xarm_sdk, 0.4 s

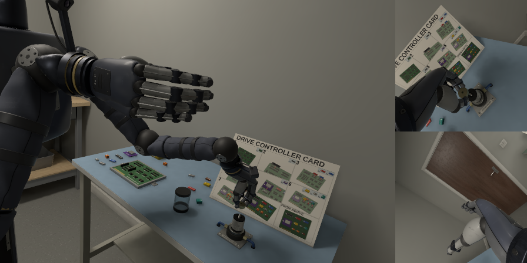R 523 -144 532, 80 60 2, 60 -80 -2, 96, tips 15 -12 123, 21 106 124, 4 106 125, -13 107 122, -28 104 102. L 669 217 131, -1 0 -100, -69 -72 0, 21, tips 15 -28 124, 21 -64 126, 4 -63 125, -13 -58 121, -27 -60 109. Camera 615 -510 567, -16 94 -29, 97 21 14
right.set_servo_cartesian([522.9, -143.6, 531.8, -45.6, -88.0, -97.4])
right.set_gripper_position(850)
right.move_thumb(14.9, -12.0, 123.1)
right.move_index(21.1, 105.6, 124.2)
right.move_middle(3.9, 106.3, 125.3)
right.move_ring(-12.5, 106.7, 121.6)
right.move_little(-28.1, 104.4, 102.2)
left.set_servo_cartesian([668.9, 217.1, 131.0, 179.8, 0.2, -43.7])
left.set_gripper_position(186)
left.move_thumb(15.1, -27.8, 123.6)
left.move_index(20.8, -64.4, 125.5)
left.move_middle(3.8, -63.1, 125.0)
left.move_ring(-12.6, -58.4, 121.3)
left.move_little(-27.3, -59.7, 109.4)

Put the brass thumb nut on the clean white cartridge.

right.set_servo_cartesian([522.5, -143.4, 531.9, -45.1, -88.0, -98.0])
left.set_servo_cartesian([672.0, 217.9, 131.1, 180.1, 0.0, -43.7])
left.set_gripper_position(57)
left.move_thumb(16.1, -39.9, 120.5)
left.move_index(20.7, -56.1, 123.1)
left.move_middle(4.1, -59.6, 123.8)
left.move_ring(-12.6, -58.3, 121.3)
left.move_little(-27.3, -60.1, 109.4)
